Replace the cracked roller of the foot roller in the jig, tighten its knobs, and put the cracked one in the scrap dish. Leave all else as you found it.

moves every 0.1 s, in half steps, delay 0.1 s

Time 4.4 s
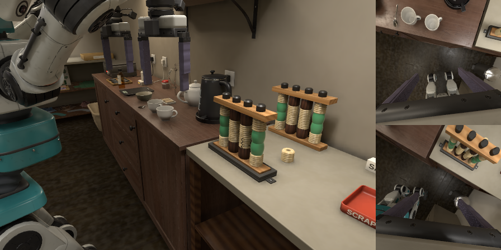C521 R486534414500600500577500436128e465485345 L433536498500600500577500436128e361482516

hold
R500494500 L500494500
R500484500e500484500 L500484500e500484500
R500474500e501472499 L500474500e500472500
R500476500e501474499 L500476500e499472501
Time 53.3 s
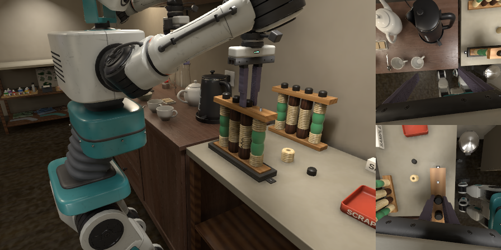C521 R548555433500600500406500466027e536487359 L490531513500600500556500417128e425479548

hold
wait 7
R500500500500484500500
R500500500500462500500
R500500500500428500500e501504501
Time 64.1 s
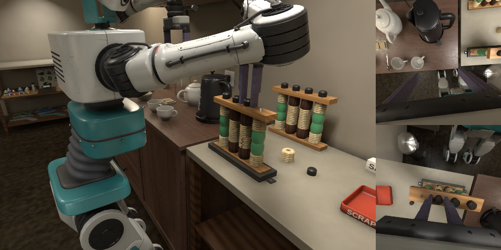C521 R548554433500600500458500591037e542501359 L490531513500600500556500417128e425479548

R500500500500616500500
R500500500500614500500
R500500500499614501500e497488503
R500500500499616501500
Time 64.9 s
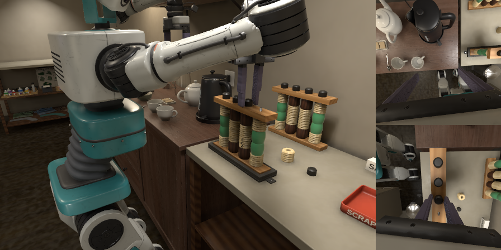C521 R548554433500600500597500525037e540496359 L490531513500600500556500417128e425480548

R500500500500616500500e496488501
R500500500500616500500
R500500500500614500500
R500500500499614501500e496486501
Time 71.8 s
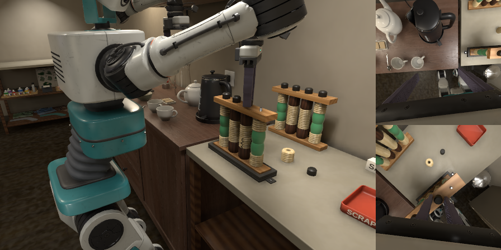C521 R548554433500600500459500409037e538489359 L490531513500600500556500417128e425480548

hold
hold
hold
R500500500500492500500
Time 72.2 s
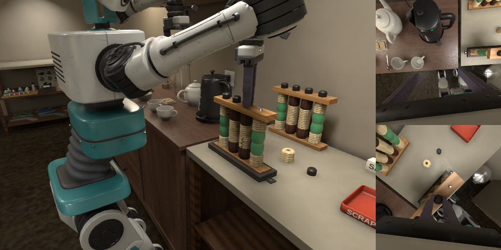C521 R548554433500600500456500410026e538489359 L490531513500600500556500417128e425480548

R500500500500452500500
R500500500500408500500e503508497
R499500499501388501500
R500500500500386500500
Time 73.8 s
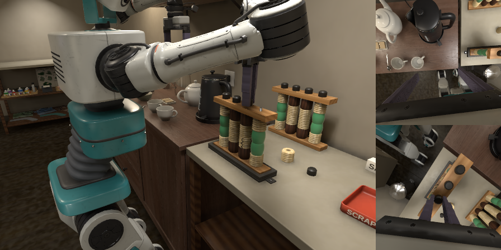C521 R548554433501600500547499588026e541498359 L490531513500600500556500417128e425480548

R497500500499386501500
R497500500499384501500
R499500499499384501500e503506503
R499500499499384501500
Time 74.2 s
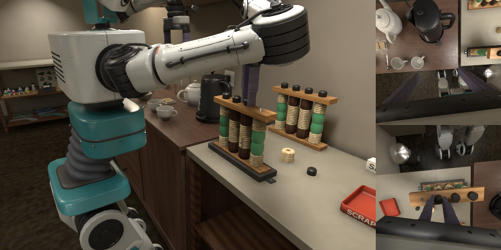C521 R548554433500600500462500593026e542501359 L490531513500600500556500417128e425480548

R499500499500384500500
R499500499499392501500e503506503
R499500499499434501500
R499500499500478500500
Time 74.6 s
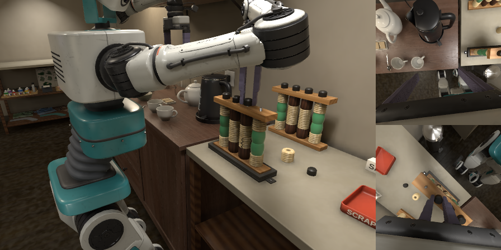C521 R548553433500600500407500537026e542502360 L490531513500600500556500417128e425480548

hold
hold
R500500500499500501511
hold
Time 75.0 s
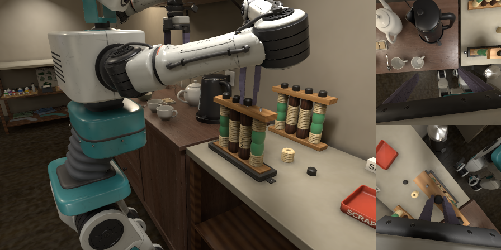C521 R548553433500600501406500533026e542502359 L490531513500600500556500417128e425480548

R499500499
hold
hold
hold
R500500500500508500500
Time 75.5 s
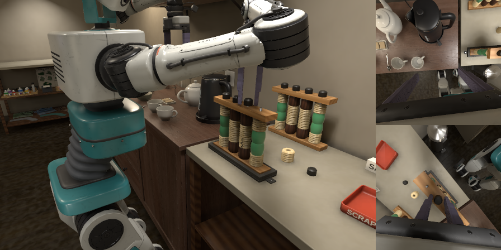C521 R548554433499600500406499533037e542502360 L490531513500600500556500417128e425480548

R500500500499548499500
R500500500499592499500
R500500500500612500500e496488496
R500500500501616499500
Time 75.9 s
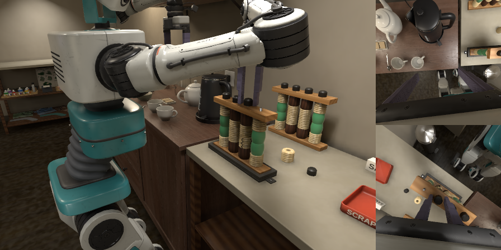C521 R548554433500600499423500564037e543502360 L490531513500600500556500417128e425480548

R500500500500616500500
R500500500500614500500e496490499
R501500501500614500500
R499500501500616500500
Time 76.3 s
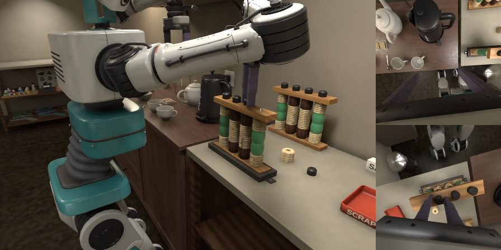C521 R548554433500600500501500600037e542500359 L490532513500600500556500417128e425480548

R500500500500616500500e496486499
R500500500500614500500
R500500500500614500500
R500500500500616500500e496488501
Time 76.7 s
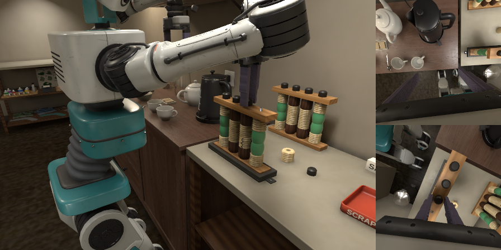C521 R548554433500600500577500563037e541497359 L490531513500600500556500417128e425479548

R500500500500616500500
R500500500499616501500
R500500500499614501500e496486501
R500500500500614500500
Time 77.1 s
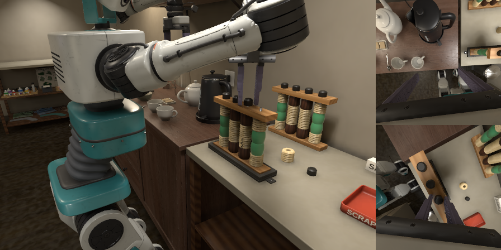C521 R548554433500600500598500481037e540495359 L490531513500600500556500417128e425480548

R500500500500616500500
R499500499500616500500e494486497
R500500500500614500500
R500500500500614500500
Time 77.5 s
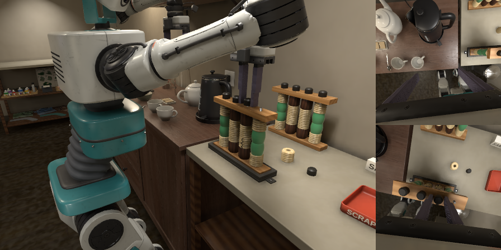C521 R548554433500600500548500412037e539492359 L490531513500600500556500417128e425480548

R500500500500616500500e493484501
R500500500500608500463
R500498500500566500500
R500500500500522500500
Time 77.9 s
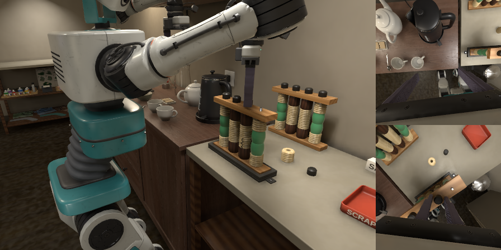C521 R548554433500600500465500406037e538489359 L490531513500600500556500417128e425480548

R500500500500504500500
hold
hold
R500500500500492500500
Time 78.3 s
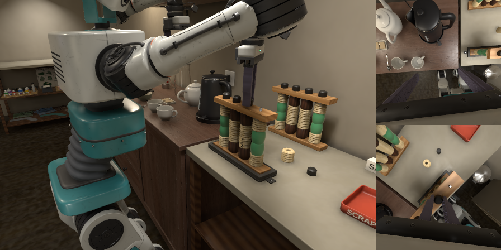C521 R548554433500600500455500411027e538489359 L490531513500600500556500417128e425480548

R500500500500450500500
R500500500500406500500e503508497
R500500500500388500500
R500500500500386500500
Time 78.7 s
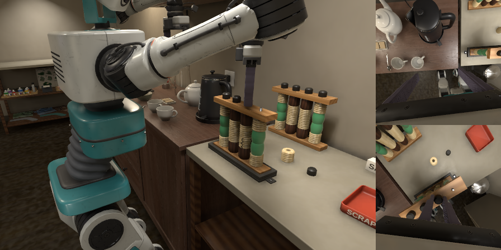C521 R548554433500600500491500400027e538490359 L490531513500600500556500417128e425480548

R500500500500386500500e504512499
R500500500500384500500
R500500500500384500500
R500500500501384501500e504512499
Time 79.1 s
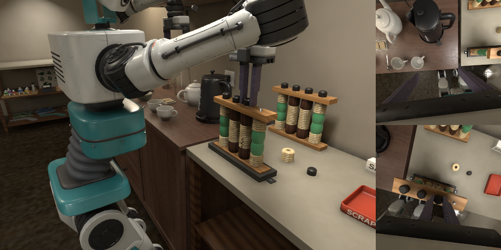C521 R548554433500600500571500429027e539493359 L490531513500600500556500417128e425480548

R500500500501384501500
R499500501500386500500
R499500501500386500500e503508500
R499500501501384501500
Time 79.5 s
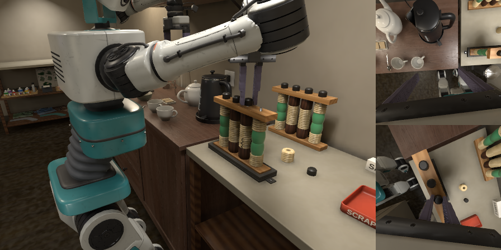C521 R548554433501600500600499509027e540496359 L490531513500600500556500417128e425480548

R499500501499384501500
R499500501499384501500e504508504
R497500500501384501500
R497500500500386503500
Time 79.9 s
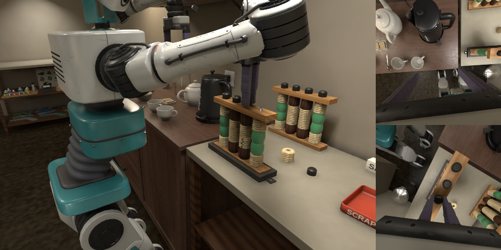C521 R548553433501600500556500583027e541498359 L490531513500600500556500417128e425480548

R497500500499386501500e503506503
R497500500499384501500
R497500500499384501500
R499500499499384501500e503506503
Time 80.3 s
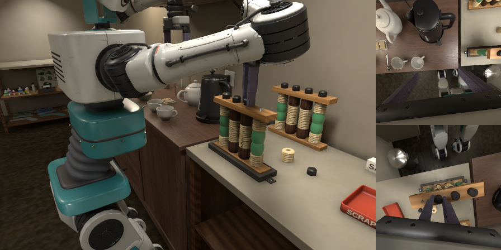C521 R548553433500600500473500596027e542500359 L490531513500600500556500417128e425480548

R499500499499384501500
R499500499499392501500
R499498499500434500500
R499496499500478500500
